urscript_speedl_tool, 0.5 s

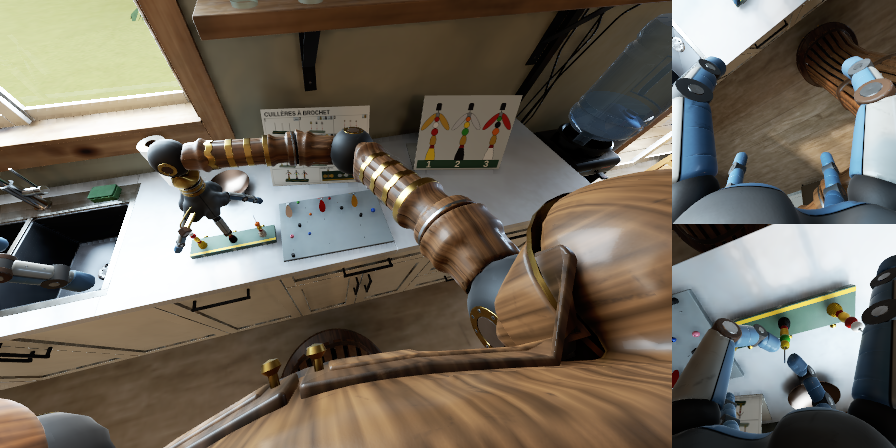R -370 629 399, 0 100 0, -66 0 75, 21, tips 0 -21 163, 141 0 162, 1 20 162, -142 0 161. L -409 265 41, 0 100 0, 90 0 44, 195, tips 0 110 179, 110 0 179, 0 -110 179, -110 0 179. Base. Camera 749, 0 84 54, 100 0 0

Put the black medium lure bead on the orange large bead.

speedl(in_tool([-0.080, -0.030, -0.093, -0.01, 0.00, -0.05]), a=5) # right
rq_move(226) # right
set_thumb([0.000, 0.000, 0.000]) # right
set_index([0.005, 0.000, -0.004]) # right
set_middle([0.000, 0.000, 0.000]) # right
set_ring([-0.003, 0.000, -0.004]) # right
speedl(in_tool([0.000, 0.000, 0.000, 0.00, 0.00, 0.00]), a=5) # left
rq_move(0) # left
set_thumb([0.000, 0.000, 0.000]) # left
set_index([0.000, 0.000, 0.000]) # left
set_middle([0.000, 0.000, 0.000]) # left
set_ring([0.000, 0.000, 0.000]) # left
set_base([0.000, 0.000, 0.000])
